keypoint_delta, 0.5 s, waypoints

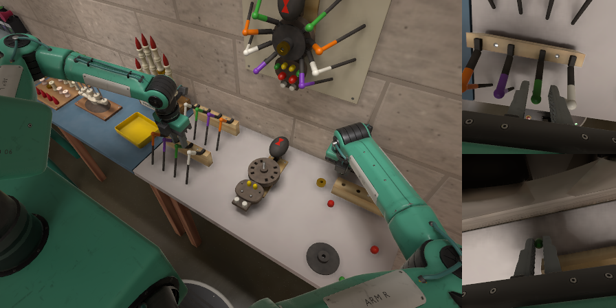R 298 762 547, 15 97 21, 80 0 -60, 13. L -225 676 634, 2 100 3, 82 0 -57, 30. Base. Camera 801, -6 76 64, 100 8 0

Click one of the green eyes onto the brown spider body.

R391445502534501479501501483 L500500500 B500500500
